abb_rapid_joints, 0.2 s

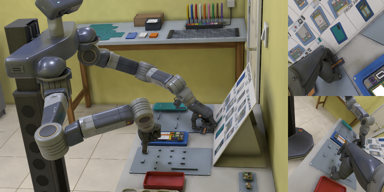R joints 70 79 -82 93 114 -85 -69, 416 -256 89, 0 0 -100, -2 100 0, 28, tips 16 17 107, 16 77 108, 6 44 74, -10 40 66, -21 39 59. L joints 21 63 -77 76 33 -67 48, 612 45 -3, 2 0 -100, -99 14 -2, 15, tips 17 -26 106, 17 -68 108, 7 -43 74, -10 -40 66, -22 -40 60. Torso joints 494. Base. Camera 700 -1602 895, -19 90 -40, 98 17 -8
T_ROB_R: MoveAbsJ [70.1,78.8,-82.1,92.7,113.9,-85.0,-69.3], vmax, fine, tool0;
T_ROB_R: g_MoveTo 28.0;
T_ROB_R: Set_thumb [16.3,17.3,106.7];
T_ROB_R: Set_index [16.4,76.6,107.8];
T_ROB_R: Set_middle [5.7,44.0,74.4];
T_ROB_R: Set_ring [-9.8,40.4,65.7];
T_ROB_R: Set_little [-21.4,39.3,59.2];
T_ROB_L: MoveAbsJ [20.6,62.8,-77.4,76.1,33.1,-66.9,47.5], vmax, fine, tool0;
T_ROB_L: g_MoveTo 14.8;
T_ROB_L: Set_thumb [16.9,-25.7,106.4];
T_ROB_L: Set_index [17.4,-68.0,108.0];
T_ROB_L: Set_middle [6.5,-43.1,73.7];
T_ROB_L: Set_ring [-9.7,-40.1,65.9];
T_ROB_L: Set_little [-21.6,-39.5,59.8];
Set_torso [494.3];
Set_base [0.0,0.0,0.0];

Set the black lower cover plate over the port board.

T_ROB_R: g_MoveTo 28.3;
T_ROB_R: Set_thumb [16.4,17.4,106.7];
T_ROB_R: Set_index [16.4,76.4,107.8];
T_ROB_R: Set_middle [5.7,44.0,74.5];
T_ROB_R: Set_little [-20.6,39.6,58.7];
T_ROB_L: MoveAbsJ [20.8,62.2,-77.6,76.2,32.6,-66.3,47.4], vmax, fine, tool0;
T_ROB_L: g_MoveTo 14.6;
T_ROB_L: Set_thumb [17.7,-25.9,106.4];
T_ROB_L: Set_index [17.4,-67.9,108.0];
T_ROB_L: Set_middle [5.7,-43.1,73.2];
T_ROB_L: Set_ring [-9.7,-40.0,65.9];
T_ROB_L: Set_little [-21.4,-39.5,59.8];
